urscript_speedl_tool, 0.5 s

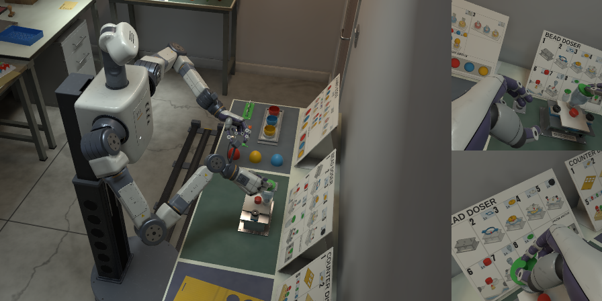R 174 1206 1248, 68 58 45, 56 -2 -83, 4, tips 16 32 124, 16 58 126, 6 45 63, -10 43 56, -22 42 51. L 69 1194 1485, 14 59 -80, -98 0 -17, 41, tips 15 -19 124, 24 -74 126, 7 -75 125, -10 -40 66, -21 -39 60. Base. Camera 1405, 1 64 77, 100 -2 0

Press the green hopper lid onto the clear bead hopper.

speedl(in_tool([-0.015, 0.003, 0.010, -0.01, 0.02, -0.02]), a=5) # right
rq_move(255) # right
set_thumb([0.000, 0.000, 0.000]) # right
set_index([0.000, 0.000, 0.000]) # right
set_middle([0.000, 0.000, 0.000]) # right
set_ring([0.000, 0.000, 0.000]) # right
set_little([0.000, 0.000, 0.000]) # right
speedl(in_tool([0.000, 0.000, 0.000, 0.00, 0.00, 0.00]), a=5) # left
rq_move(147) # left
set_thumb([0.000, 0.000, 0.000]) # left
set_index([0.000, 0.000, 0.000]) # left
set_middle([0.000, 0.000, 0.000]) # left
set_ring([0.000, 0.000, 0.000]) # left
set_little([0.000, 0.000, 0.000]) # left
set_base([0.000, 0.000, 0.000])
